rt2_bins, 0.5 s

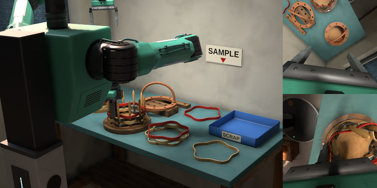R 404 69 84, -1 0 -100, 94 35 -1, 14. L 648 296 444, 0 0 -100, -57 82 0, 110. Base. Camera -890 -1016 746, 77 55 -32, 57 -82 -4

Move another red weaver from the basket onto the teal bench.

0 127 127 128 127 127 129 244 128 128 128 128 128 128 0 128 128 128
